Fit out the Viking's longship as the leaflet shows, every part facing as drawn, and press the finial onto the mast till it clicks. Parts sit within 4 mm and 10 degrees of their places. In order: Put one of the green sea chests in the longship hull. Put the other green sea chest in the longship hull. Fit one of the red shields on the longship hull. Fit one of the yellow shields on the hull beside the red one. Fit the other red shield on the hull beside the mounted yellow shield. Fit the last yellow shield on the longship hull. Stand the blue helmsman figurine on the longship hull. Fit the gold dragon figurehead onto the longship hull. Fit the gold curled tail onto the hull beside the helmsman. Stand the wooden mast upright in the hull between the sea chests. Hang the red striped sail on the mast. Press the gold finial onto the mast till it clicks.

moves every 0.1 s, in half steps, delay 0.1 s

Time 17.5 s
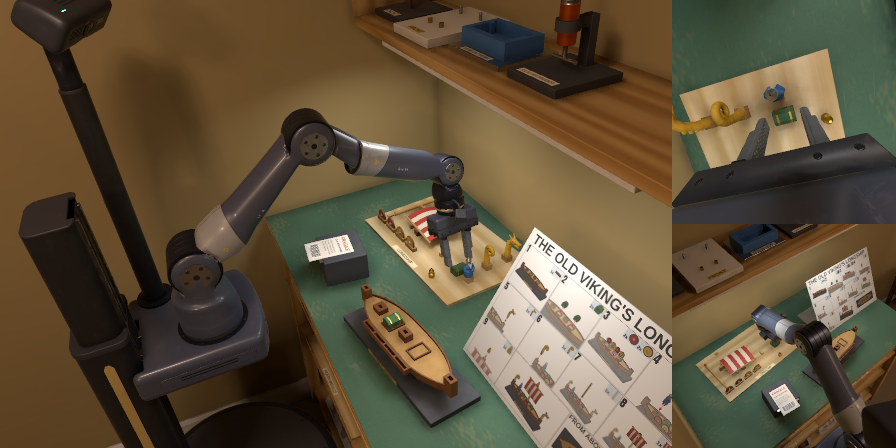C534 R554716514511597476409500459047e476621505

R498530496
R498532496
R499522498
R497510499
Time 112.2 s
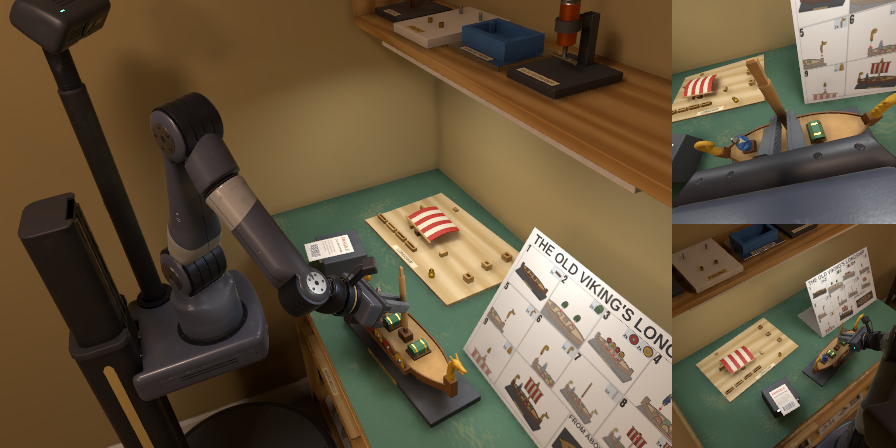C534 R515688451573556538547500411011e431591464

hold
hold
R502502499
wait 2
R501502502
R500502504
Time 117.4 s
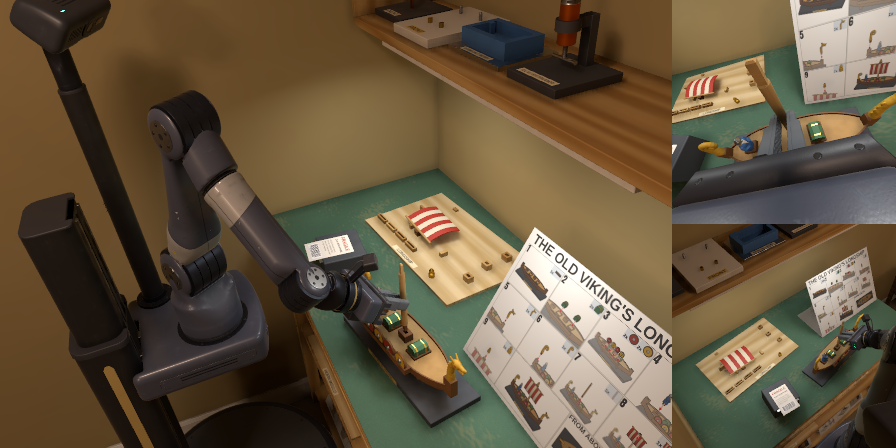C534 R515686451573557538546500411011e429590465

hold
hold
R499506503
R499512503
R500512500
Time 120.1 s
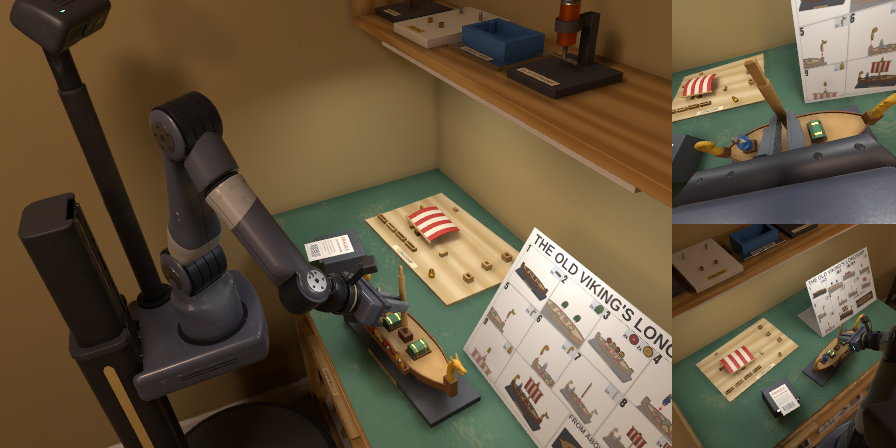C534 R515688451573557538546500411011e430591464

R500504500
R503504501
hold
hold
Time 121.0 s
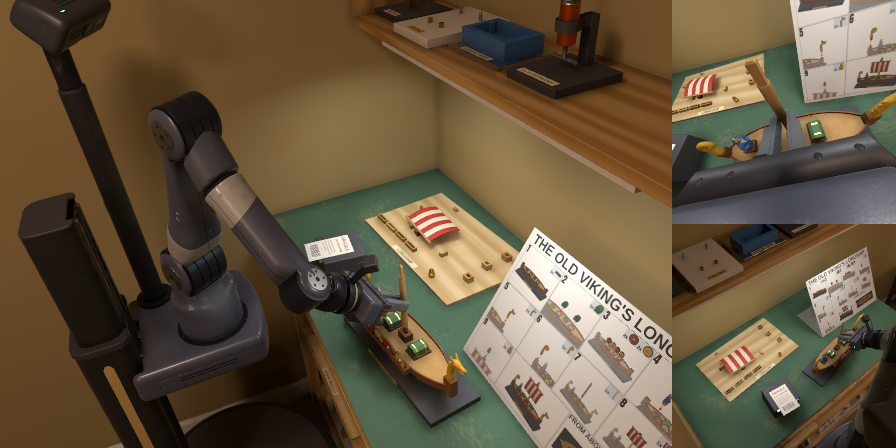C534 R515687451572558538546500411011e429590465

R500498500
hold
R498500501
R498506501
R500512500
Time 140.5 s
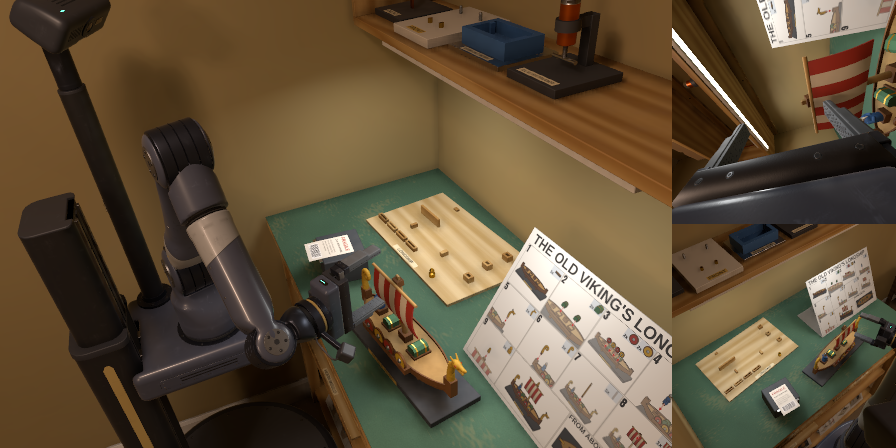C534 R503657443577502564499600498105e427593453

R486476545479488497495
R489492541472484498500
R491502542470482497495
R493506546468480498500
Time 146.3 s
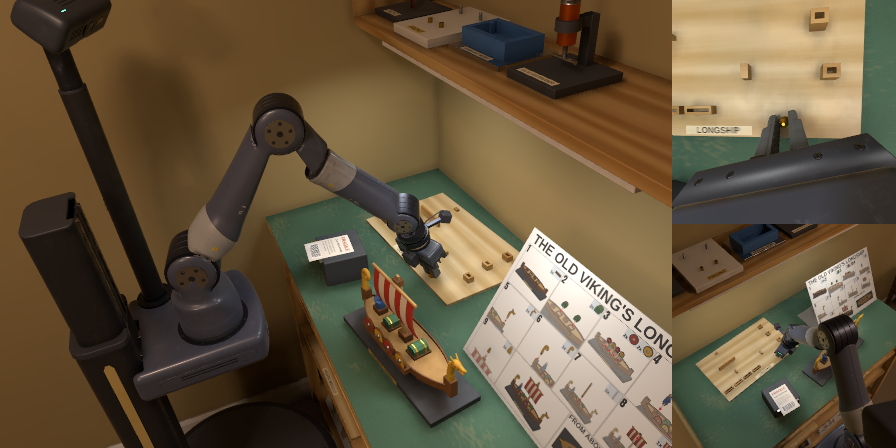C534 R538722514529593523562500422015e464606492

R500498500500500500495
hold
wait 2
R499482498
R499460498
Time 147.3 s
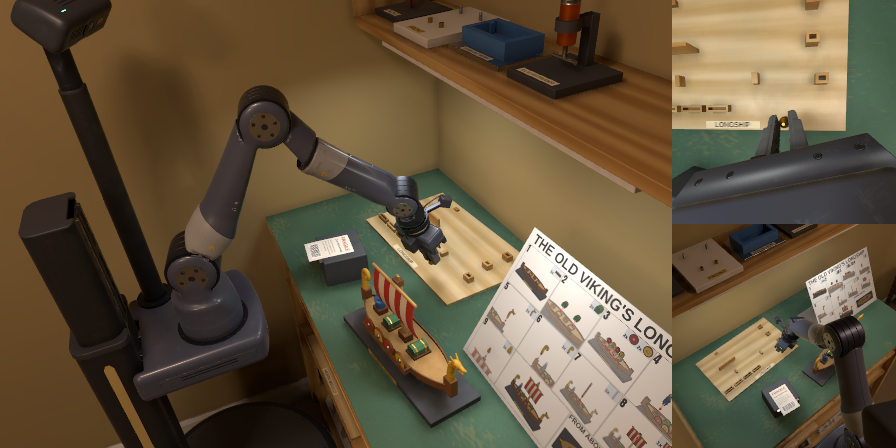C534 R538707512530593523562499421015e453598490

R471426430502506499500
R469434422502508499500
R465438417502508499500
R465442417501508497500
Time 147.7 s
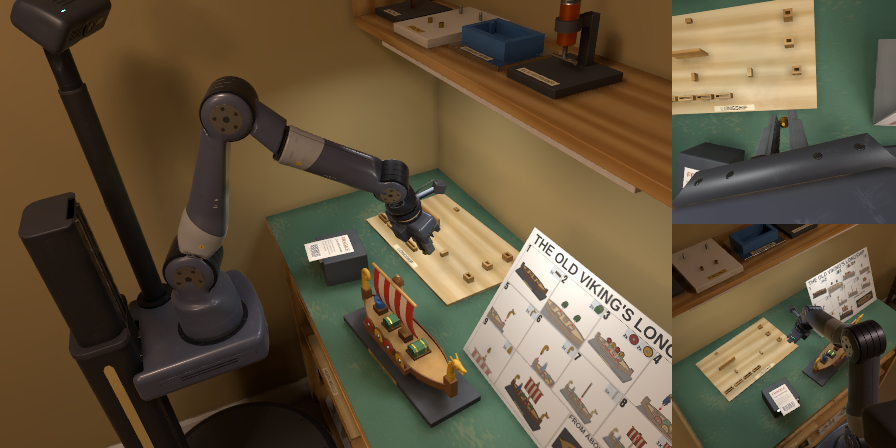C534 R532691497532592523558500418015e440591483

R465444417501508497500
R466444416502508499500
R466442414502508499500
R466444416501508497500
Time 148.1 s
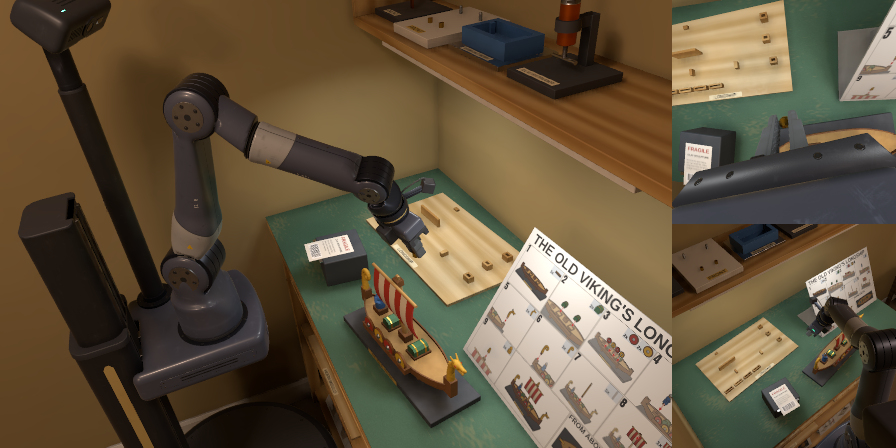C534 R524678478535591523553501415015e428588480

R466444416501506497500
R466444416501506497500
R466444416502508499500
R469450422502508499500
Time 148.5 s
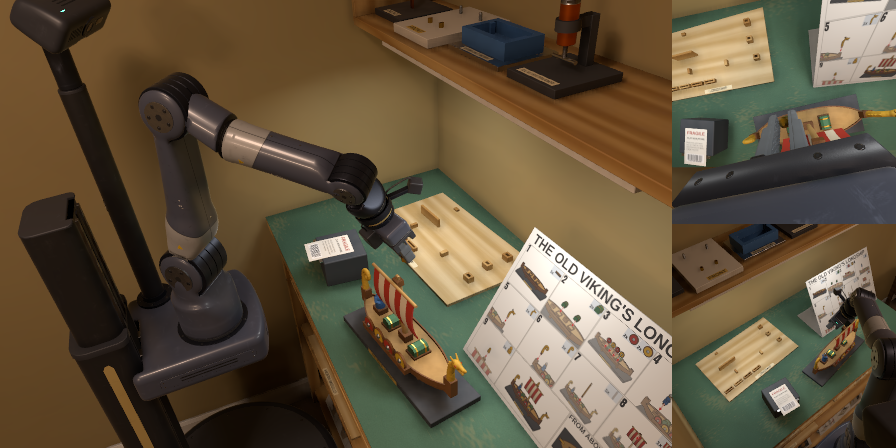C534 R517666459538590522549501413015e421586478

R479484446
R490516474500502500500
R497520490
R499508498
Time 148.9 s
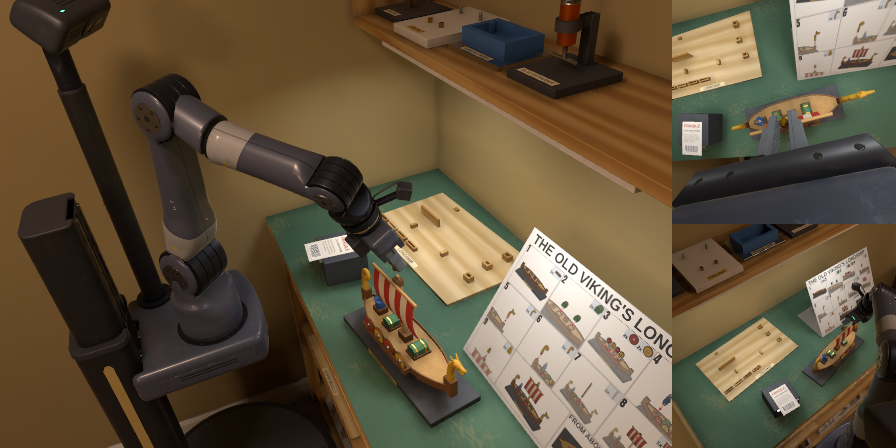C534 R513664449539590522546502411015e421587477

hold
hold
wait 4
R501500502
hold
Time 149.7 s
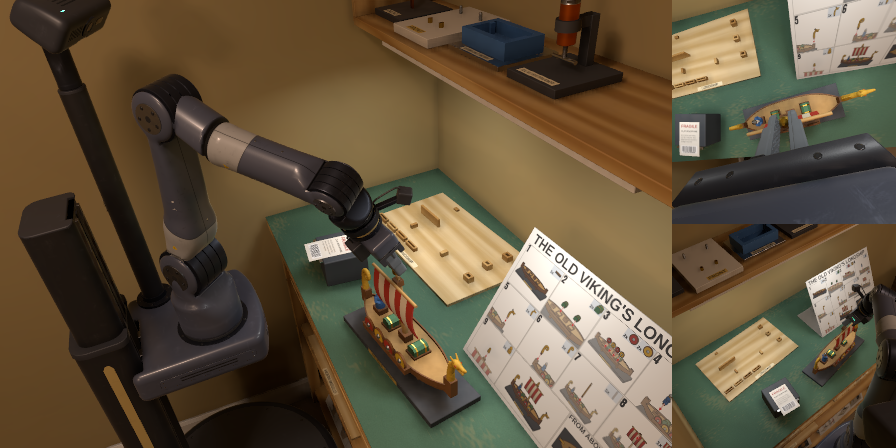C534 R514664449539590521546501411015e421587477

R500500500
hold
R500502500498504501500
R501504502496508502500
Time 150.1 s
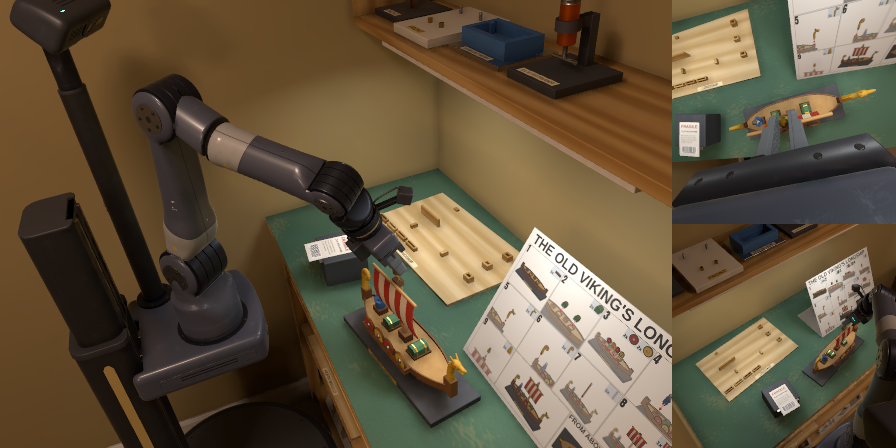C534 R514664450539590521545501411015e421587477

R500506504497510504500
R499508503499508503500
R501508502
R501508502
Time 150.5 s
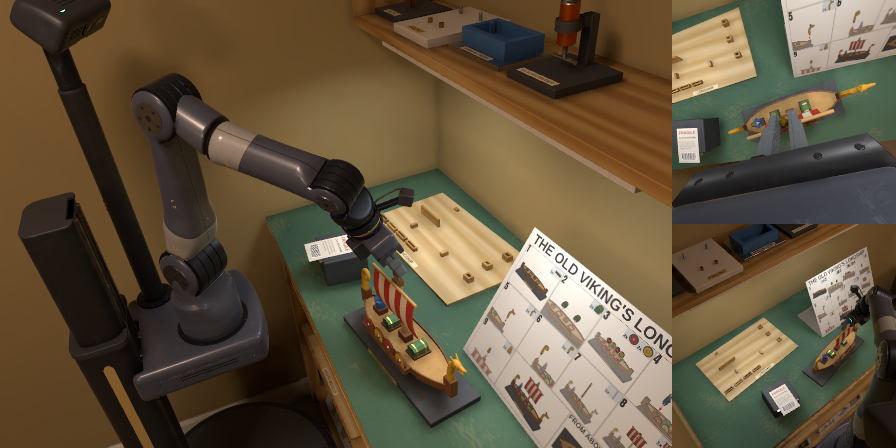C534 R514666450538591517540501408015e421586477

R503508501499500503500
R504506503
R504504503499500503500
hold
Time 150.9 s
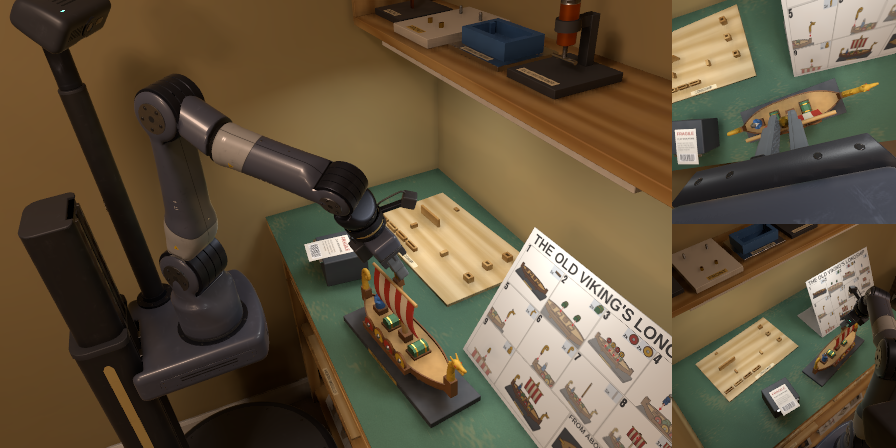C534 R515667451537591517540501408015e422587477

hold
hold
R504500503499500503490
R506502504495502504500
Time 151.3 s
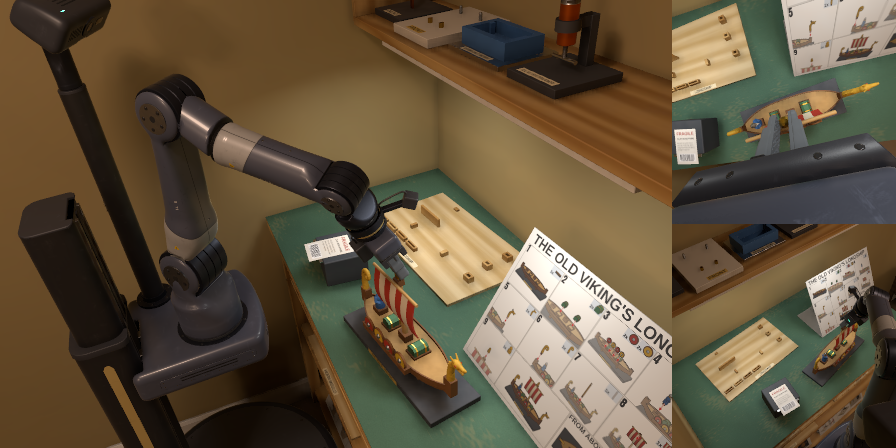C534 R515668451536592516540501408015e422587477

R506506504
R504508503499500503500
R500510500
R500510500
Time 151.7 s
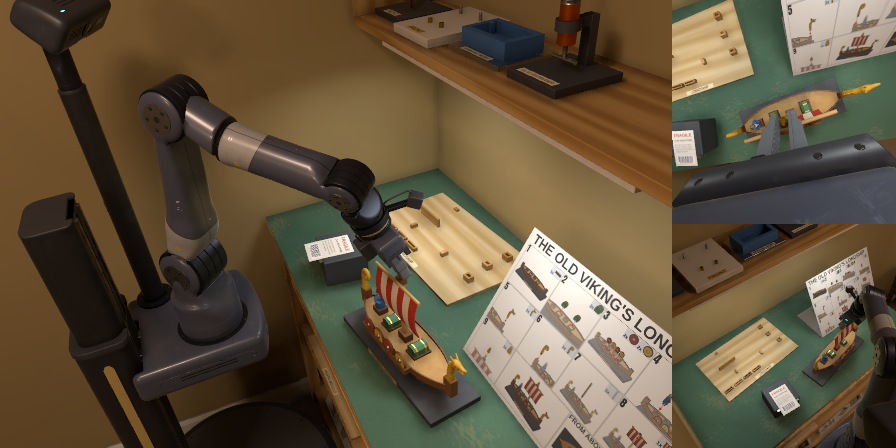C534 R516669451534593515539500408015e424587477

R498514501
R498518501
hold
hold
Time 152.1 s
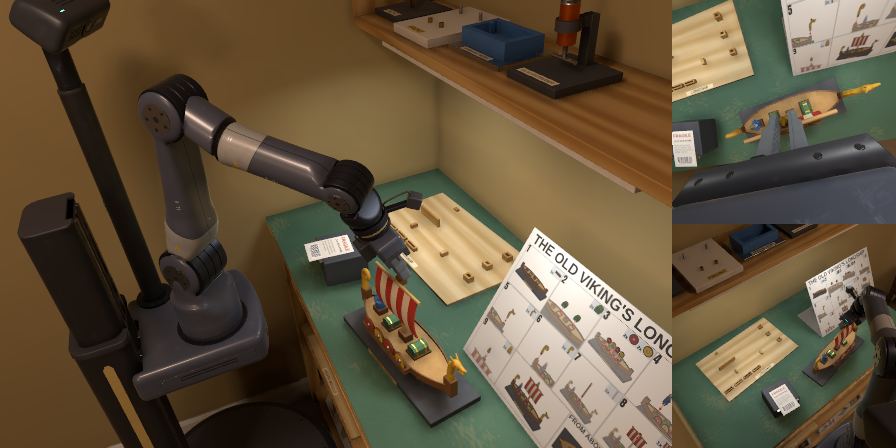C534 R516669451535592514539500408015e423587477

R500510500
R500502500
R500494500
R500488500
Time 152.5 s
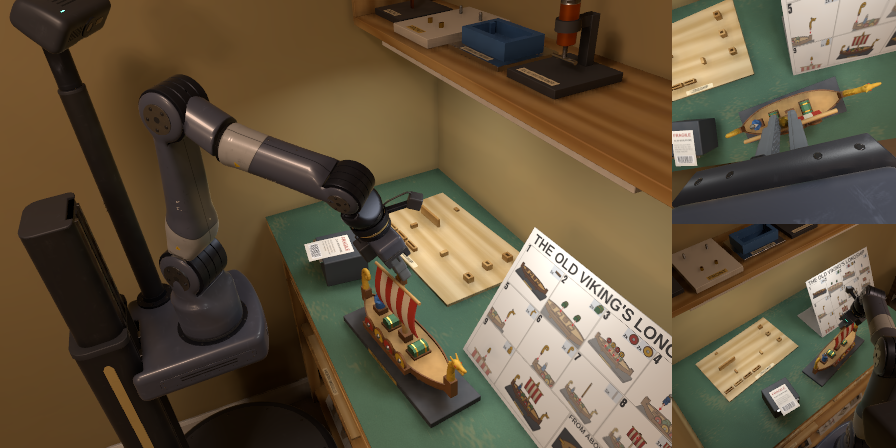C534 R516669451534593515539500408015e424587477

hold
hold
hold
R500500500500498500500
R500500500500496500500
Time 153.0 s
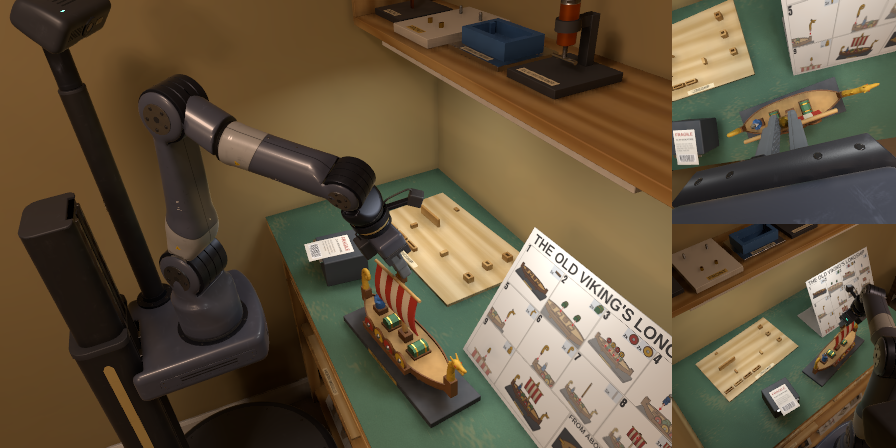C534 R516668451534593515539500408015e423587477

R498502501500494500500
R498504501500492500500
R497506499500490500500
R497504499500490500500
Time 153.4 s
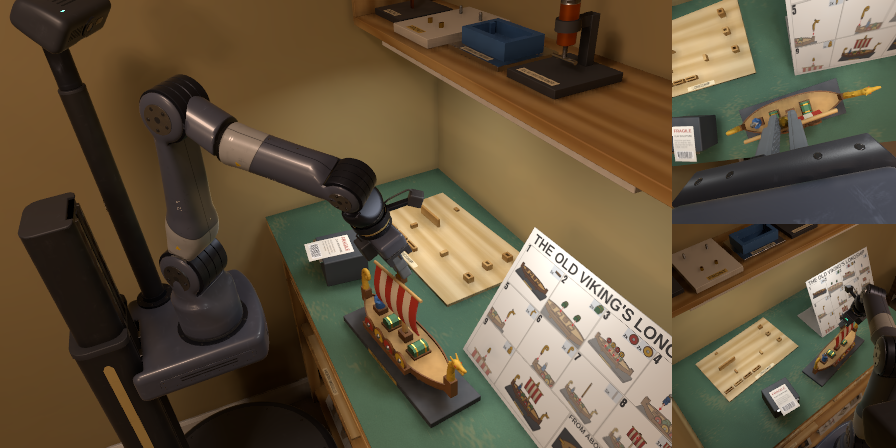C534 R516669451533593516544500410015e424587476

R498502501500494500500
R500502500500496500500
hold
hold
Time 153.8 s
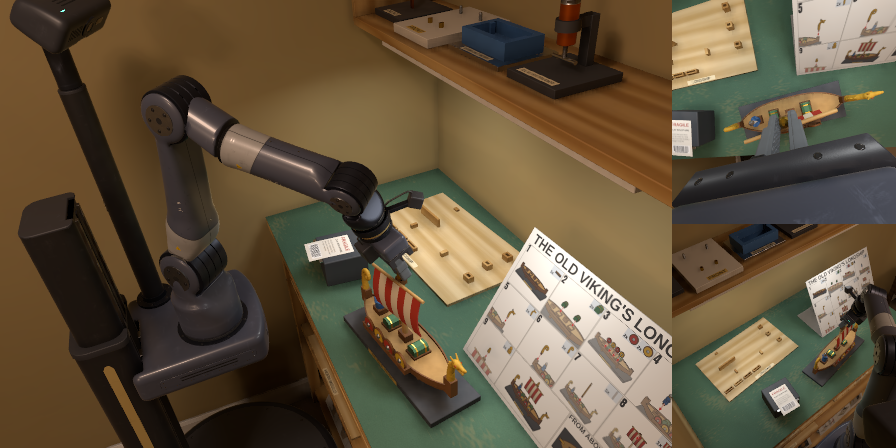C534 R516669451533593518548500412015e425587476

hold
R498500501500498500514
hold
R500500500500500500500
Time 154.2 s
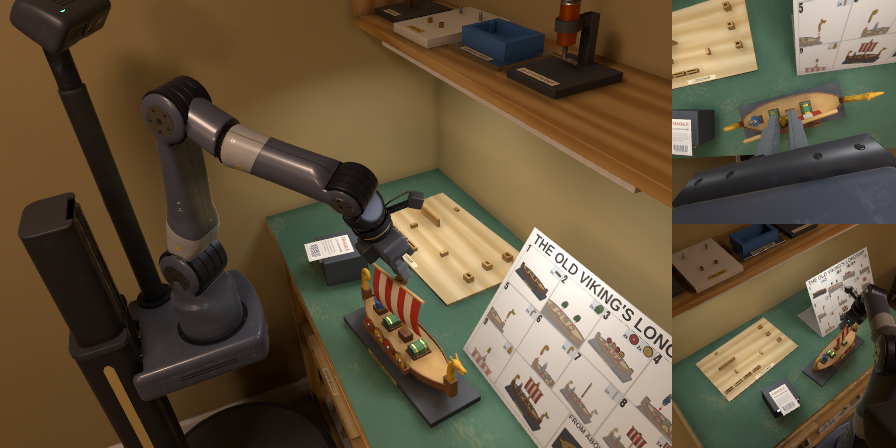C534 R516669451532593518549500413024e425587476

R500500500
hold
hold
R497482499500500500540
R490464498500500500540
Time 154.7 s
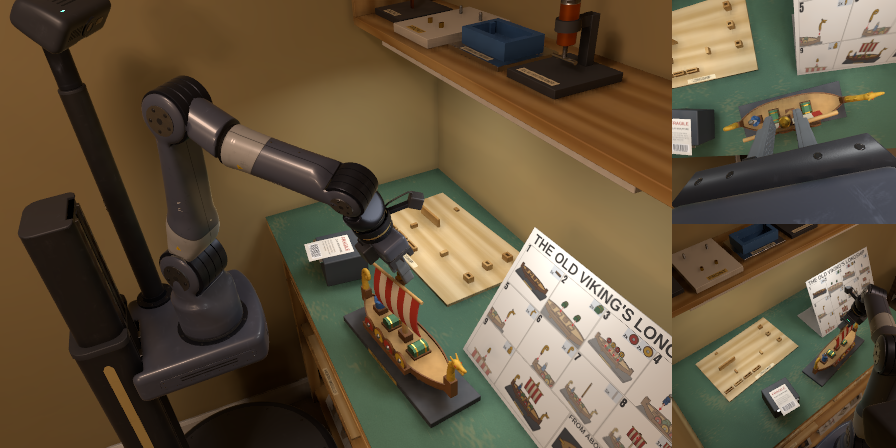C534 R516669451532593518549500413029e425587476

R473454491500500500538
R455452486500500500500
R445448482
R441450484
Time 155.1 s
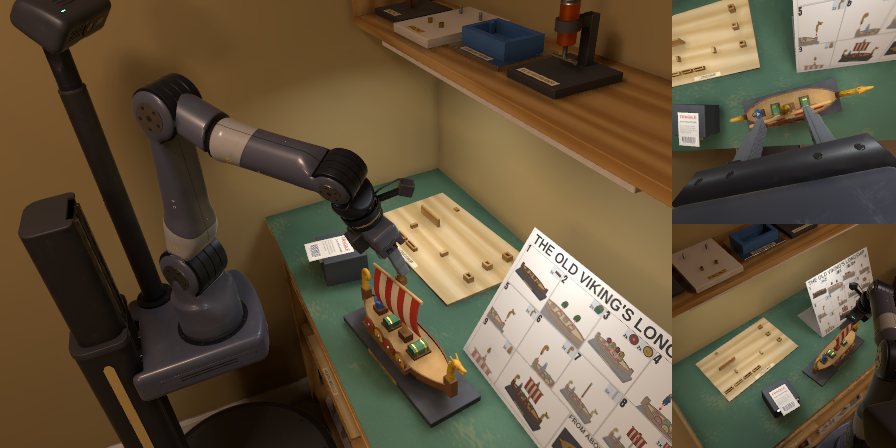C534 R509659449533593518549500413064e416586479

R451460486
R464470489
R481484493
hold
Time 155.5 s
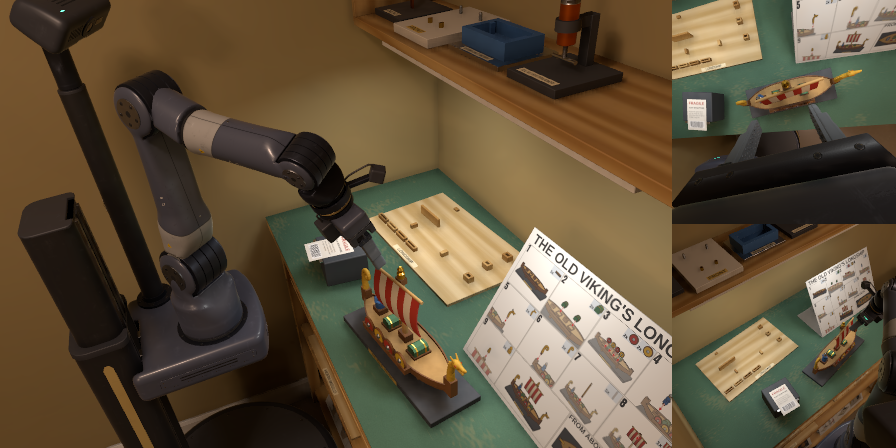C534 R499651446533593518549500413071e411585482

R500500500
hold
hold
hold
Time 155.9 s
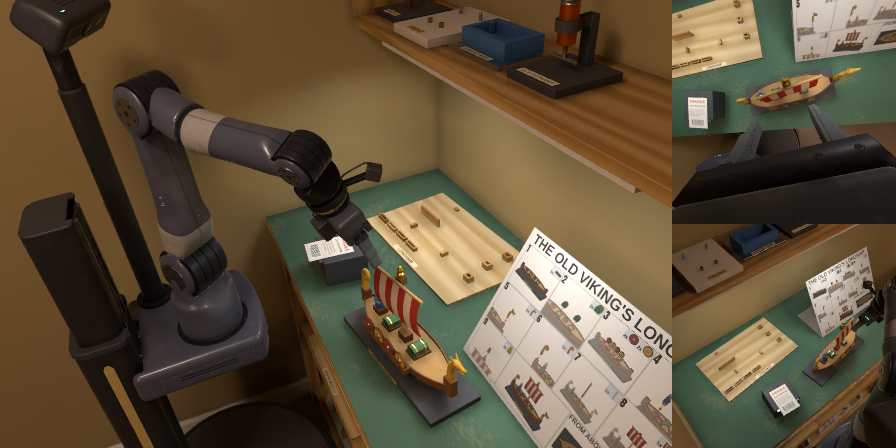C534 R499651446532593518549500413071e411585482

hold
hold
hold
hold
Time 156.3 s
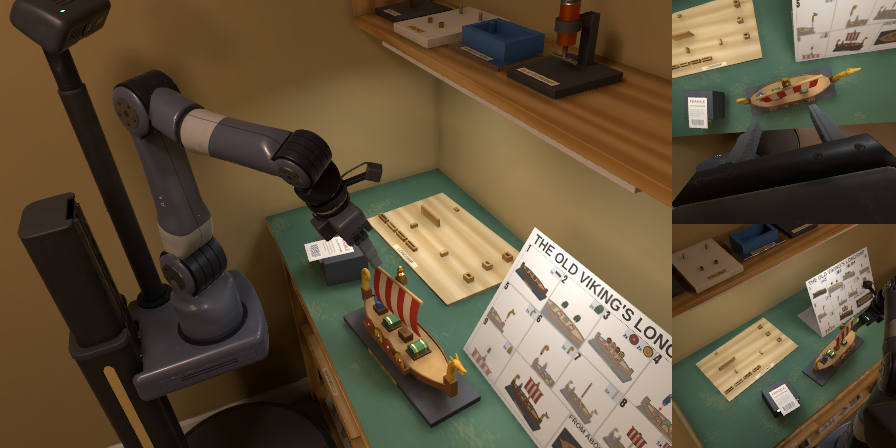C534 R499651446532593518549500413071e411585482

done
